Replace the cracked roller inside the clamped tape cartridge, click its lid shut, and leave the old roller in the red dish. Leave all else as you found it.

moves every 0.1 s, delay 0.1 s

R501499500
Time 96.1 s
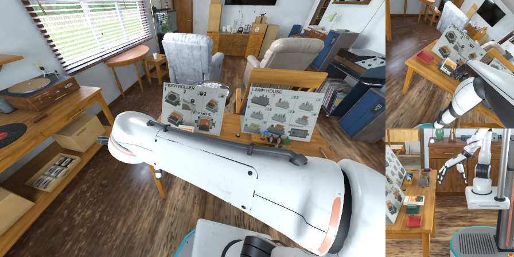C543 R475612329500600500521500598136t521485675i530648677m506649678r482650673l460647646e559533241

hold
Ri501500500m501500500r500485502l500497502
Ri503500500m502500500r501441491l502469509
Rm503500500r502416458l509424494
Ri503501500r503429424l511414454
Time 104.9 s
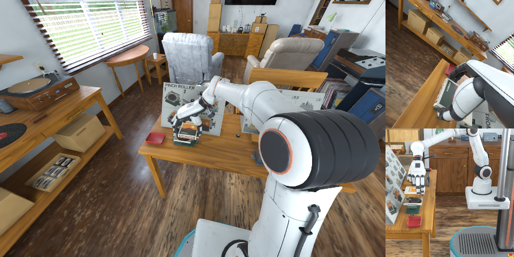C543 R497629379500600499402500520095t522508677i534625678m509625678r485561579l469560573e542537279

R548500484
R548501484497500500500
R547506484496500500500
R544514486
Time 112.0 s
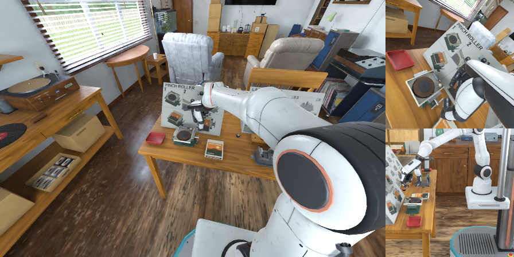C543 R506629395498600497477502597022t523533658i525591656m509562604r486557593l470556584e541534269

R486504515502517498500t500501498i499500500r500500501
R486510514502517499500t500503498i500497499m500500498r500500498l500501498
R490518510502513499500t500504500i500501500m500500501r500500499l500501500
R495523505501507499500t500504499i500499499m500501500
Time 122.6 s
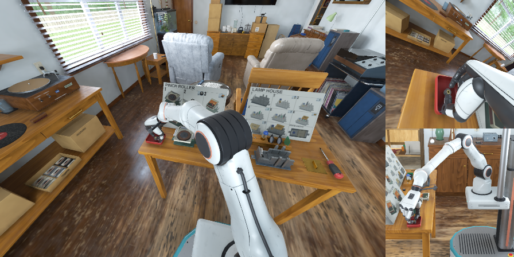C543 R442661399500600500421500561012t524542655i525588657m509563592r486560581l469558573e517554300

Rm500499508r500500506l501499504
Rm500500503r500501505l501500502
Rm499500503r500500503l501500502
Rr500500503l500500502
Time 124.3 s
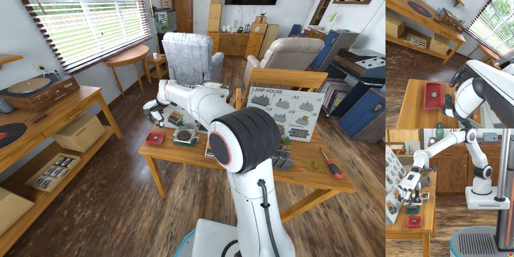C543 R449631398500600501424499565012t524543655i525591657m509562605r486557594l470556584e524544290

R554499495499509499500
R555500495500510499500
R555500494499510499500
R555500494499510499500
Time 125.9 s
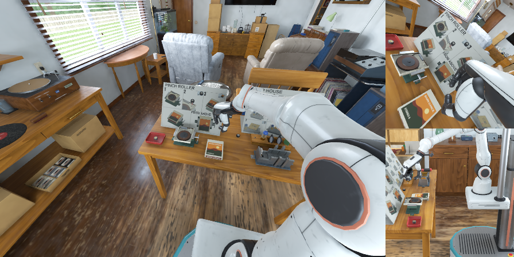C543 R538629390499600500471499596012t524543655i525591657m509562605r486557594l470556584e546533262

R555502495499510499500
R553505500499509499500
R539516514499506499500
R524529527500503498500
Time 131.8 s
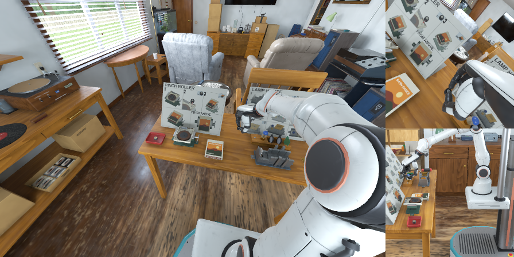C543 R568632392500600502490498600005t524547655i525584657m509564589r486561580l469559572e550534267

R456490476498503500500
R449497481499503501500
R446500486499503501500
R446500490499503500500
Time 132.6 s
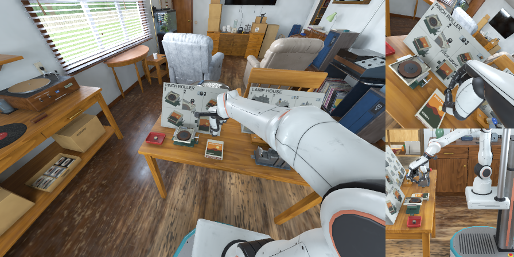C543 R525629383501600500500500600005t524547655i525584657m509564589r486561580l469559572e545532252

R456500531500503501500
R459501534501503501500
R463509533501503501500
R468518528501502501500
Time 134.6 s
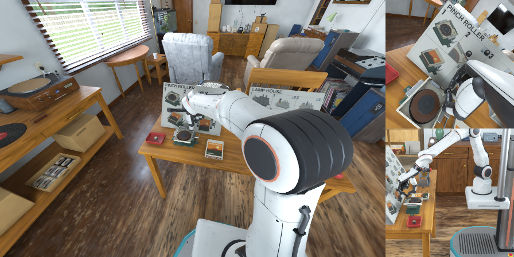C543 R500640404500600500507500600005t524547655i525584657m509564589r486561580l469559572e535538279

R501503497502500503500
R501504497503500503500
R501504498503501503500
R501506498t501506498i501493496
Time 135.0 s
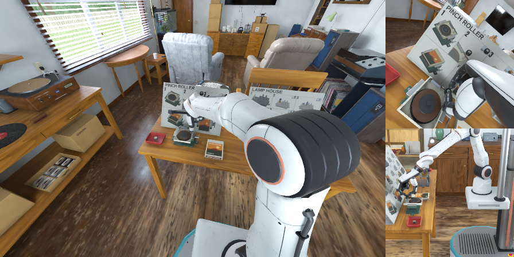C543 R499642403497600503507497600005t524547655i525584657m509564589r486561580l469559572e535537278

R501508499
R501509499
R501508499
hold
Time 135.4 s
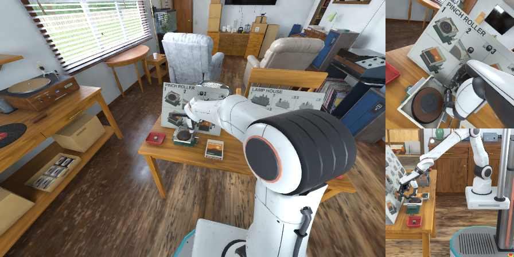C543 R499646403496600504507497600006t524547655i525583657m509564589r486561580l469559572e535537279

hold
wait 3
Rt501504499i501497499
Rt500501500i500499500
Rt500499500i500501500
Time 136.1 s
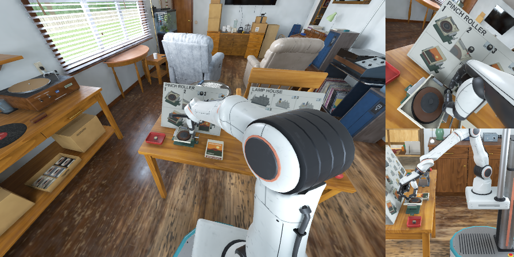C543 R499646403496600504507497600006t525547655i526583657m509564589r486561580l469559572e535538280

Rt500498500i500502500
Rt500497500i500503500
R501499499t500496500i499503500
Rt500495500i499506500m500498507r500497504l501498505
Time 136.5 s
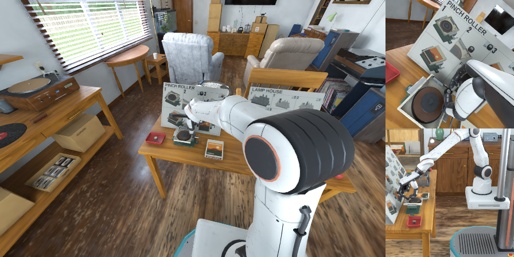C543 R500646403496600504507497600009t525545655i525586657m509564589r486561580l469559572e535538279

Rt500497500m500499508r500495506l500498504
Rm500499508r500499507l501497508
Rm500500509r500499504
Ri500501500m500500508r500500503l500500504
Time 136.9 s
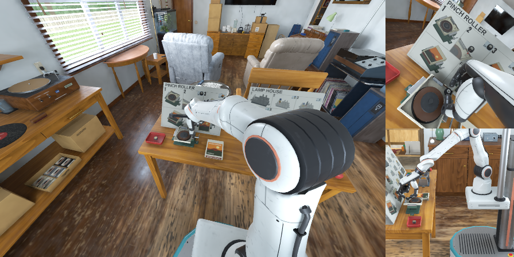C543 R500646403496600504507497600015t524541655i524591657m509562597r486558586l469556579e535538279

Rm500500503r500500503l500500503
R501496499m500500503r500500503
R501490499r500500503l501500502
R501483499r500500503l501500502
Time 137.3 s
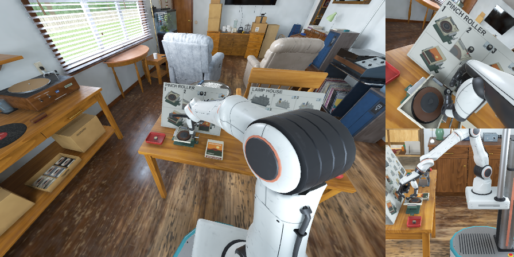C543 R500645403496600504507497600015t524541655i525592657m509562604r486558590l469556583e535538279

R501479499r500500503
R501477499
R500475499
R500478499
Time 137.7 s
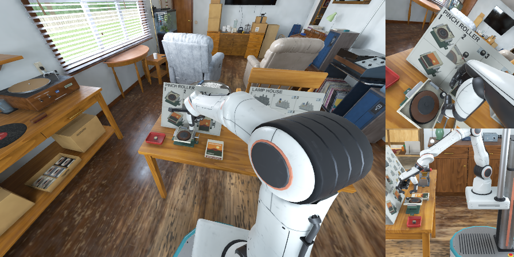C543 R500637403496600504507496600015t524541655i524592657m509562605r486557593l470556585e536536276

R501488499
hold
hold
hold
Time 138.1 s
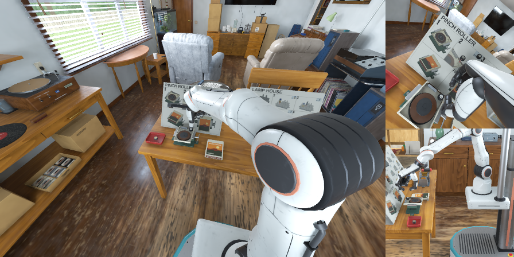C543 R500632403496600504507497600015t524541655i524592657m509562605r486557593l470556585e537536275

hold
Rt500499501i500502502m500500501
Rt500490511i499513514m499501517
Rt499471521i502533522m498513545
Rt500459520i507547517m497554566
Rt500458509i507540505m500583553
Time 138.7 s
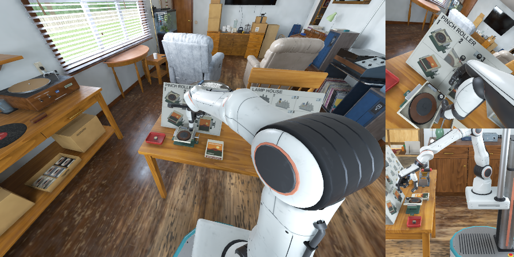C543 R500632403496600504507497600049t524522672i525618677m507566638r486557593l470556585e537536275

Rt498471499i507520498m502572525
Ri504507498m503534502
Rm502511499
hold
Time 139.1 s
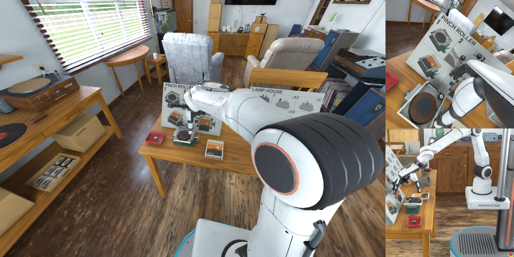C543 R500632403496600504507497600136t522485675i533648677m509645678r486557593l470556585e537536275

Rt499504501i500497501m500498500
R503494496500497500500t499511502i500491501m500490500
R507488493500492500500i500486501m500488500
R511487489500487500500i500489500m500494501
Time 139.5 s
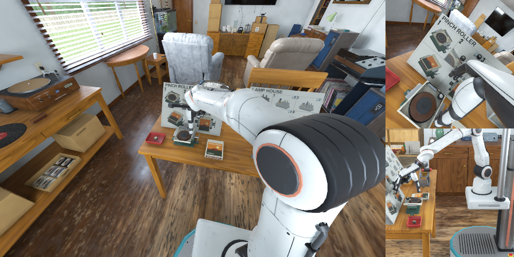C543 R500631402496600503504497600128t521492677i533641679m509641678r486557593l470556585e537536274

R514494485499484500500t500504500i500497500m500495500
R516499484499483500500i500499500
R516499485499483501500t500503500
R515499484498483501500t500507501i500495500m500497500r500500499l500500499
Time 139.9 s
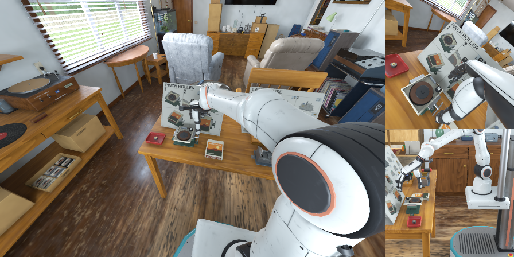C543 R506629396496600502480497598115t521498677i533634678m509634678r486557593l470556585e541534268

R515499484498483501500t500501500i500500499m500499500r500500501l501500500
R515500484499482501500t500506500i500498500m500496500r500500499l500500499
R516500484499482500500t500497499i500502500m500501500r500500501l500500501
R515500484498482500500
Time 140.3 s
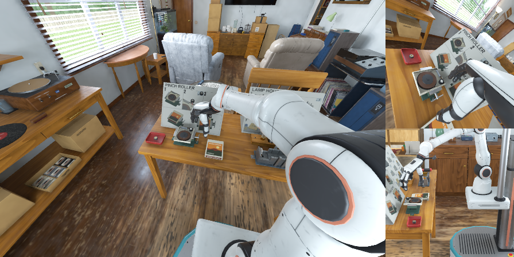C543 R512629390495600500455498589108t521503677i533632678m509632678r486557593l470556584e544533265

R515499483498482501500
R515500483498482501500t500499500
R515500483498482501500
R515500484498482500500
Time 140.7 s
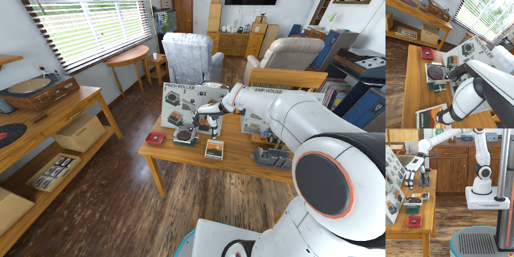C543 R518629383496600498432499574113t521499677i533633678m509634678r486557594l470556585e545533265

R515499484498482500500
R515500484497482500500
R515502484497482500500
R514504484497482500500
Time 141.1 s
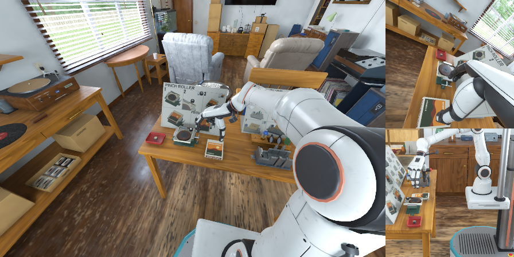C543 R524629376497600496415499553113t521500677i533633678m509634678r486557594l470556585e547534268

R515507483497482500500
R514516484497482500500
R513526485498484500500
R510532489498488500500
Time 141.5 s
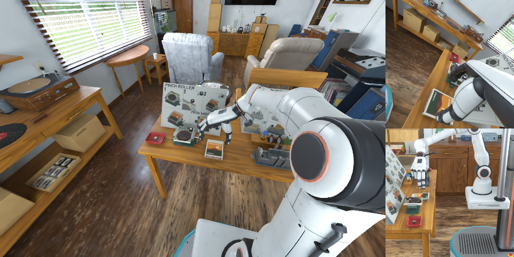C543 R530634370498600494404500528113t521500677i533633678m509634678r486557594l470556585e549535273

R505532494
R502522497
R501509498
R500500499
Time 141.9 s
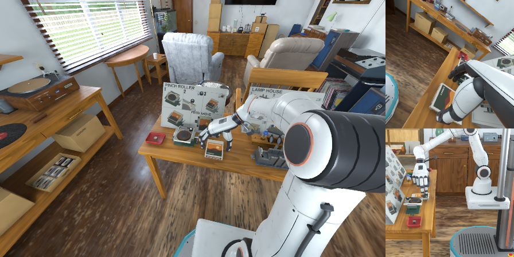C543 R532645367498600492402500521113t521500677i533633678m509634678r486557594l470556585e550537279

hold
hold
R500501499
R500510499
R499519499500500499500
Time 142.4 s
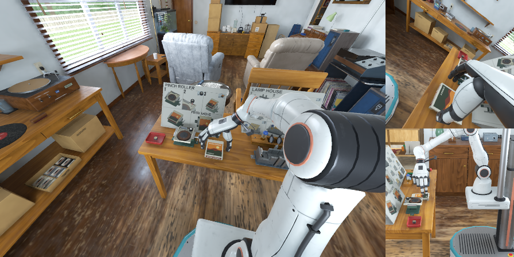C543 R532645367498600492402500521113t521500677i533633678m509634678r486557594l470556585e550537279

R499521499
R499518499
R500516499
R500514499
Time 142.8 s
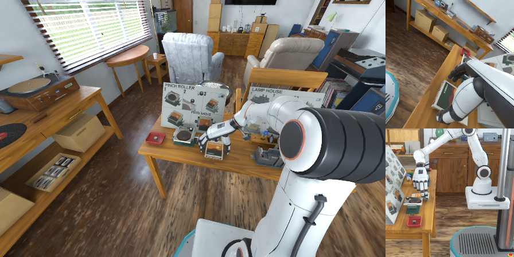C543 R531653367499600491402501521113t521500677i533633678m509634678r486557594l470556585e551538283

R501508499
hold
hold
hold
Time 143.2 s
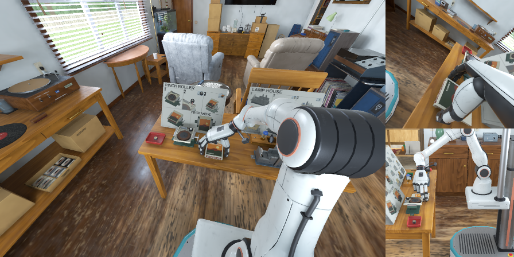C543 R531658367499600492402501521113t521500677i533633678m509634678r486557594l470556585e551539285

hold
Rt500505500i500495500m500494500
Rt500511500i500490500m500489500
Rt500511500i500489500m500488500
Rt500511500i500490500m500495500
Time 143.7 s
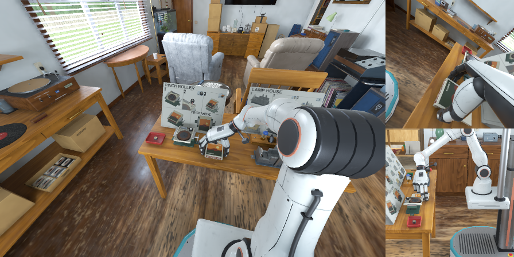C543 R531658367499600492402501521099t521506677i533626678m509626678r486557594l470556585e551539284

Rt500505500i500500501m500499500r500500499l501500499
Rt501512500i500498500m500496499r500500496l501500496
Rt501517500i499494500m500492499
Rt501515500r500500496l501501496
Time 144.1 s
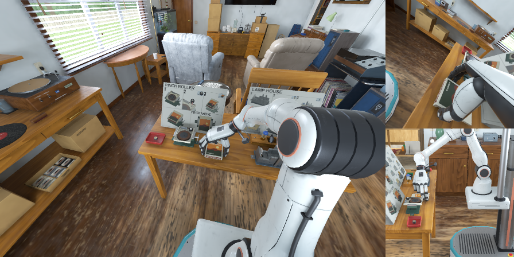C543 R531658367499600492402501521096t521508677i534626678m509626678r486557591l470556583e551539284

Rt501518500i499490500m500489499r500500496l501501496
Ri500490500r500500496
Rm500489499r500501496l500501497
Rr500501496l500501497
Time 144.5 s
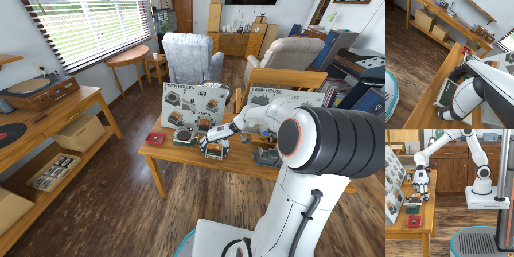C543 R531658367499600492402501521094t522509677i533624678m509624678r486557587l470557579e551539284

hold
R500495499t500518499r499501496l500501497
R500487499
R500477499r499501497l500501497
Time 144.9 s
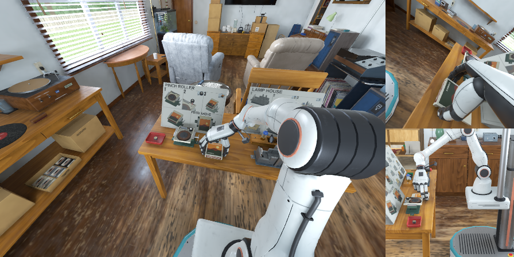C543 R531657367499600492402501521093t521509677i534624678m509623678r486558582l470558575e551539284

R501467499
R499458500r500502498
R495451501
R484454504500499500500
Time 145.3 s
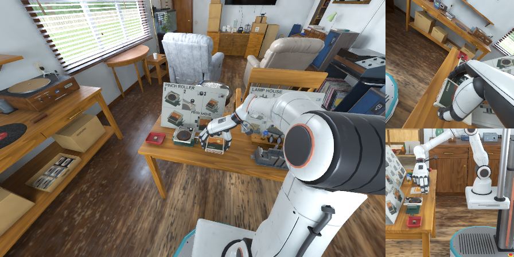C543 R531642368499600493402501521093t521509677i534623678m509623678r486560580l469559572e550537278

R469465509501499500500
R457480512501500499500
R450492514502500499500
R449498515503500500500
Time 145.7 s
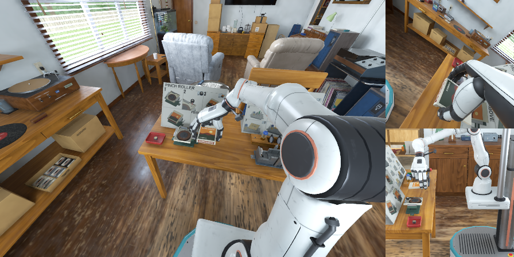C543 R516629372501600494402502521093t521509677i534623678m509623678r486560579l469559572e547535275

R449500515503500501500
R449500515503500501500
R450503514504500500500
R460510511
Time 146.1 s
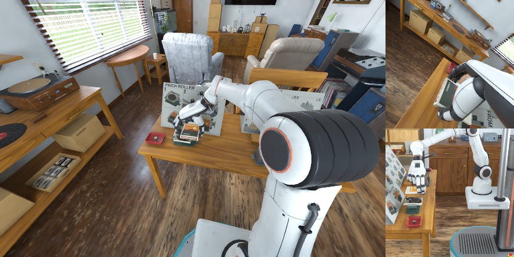C543 R494629379502600496402503520093t521510677i534623678m509623678r486560579l469559572e542537280

R478519505
R493518502502500502500
R499510500
hold
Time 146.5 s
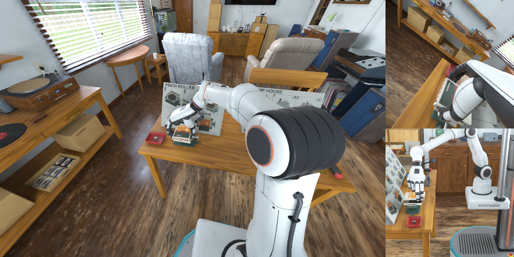C543 R486635381503600498402503520093t521510677i534623678m509623678r486560579l469559572e538539285

hold
hold
hold
R502503499502501500500
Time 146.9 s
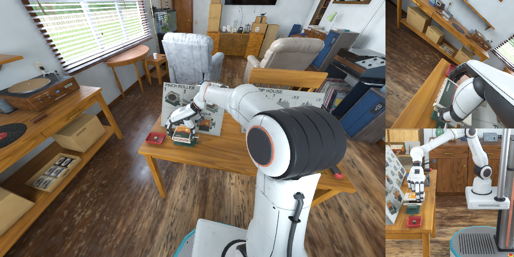C543 R485636382502600499402502520095t521508676i534624678m509624678r486560579l469559572e538539285

R502507498
R502508498502500500500
R502508499501500500500
R501506499t502520500m499490499r499501500
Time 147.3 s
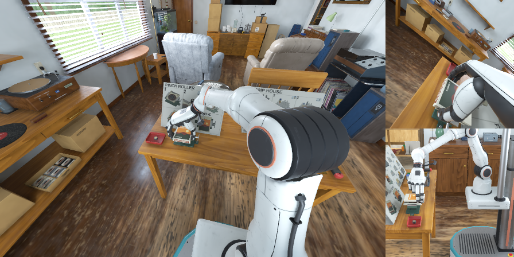C543 R486639382502600501402501521095t521507676i534624678m509624678r486560579l469559572e538539284

R501504500
R501502500
R501501501
R501501500
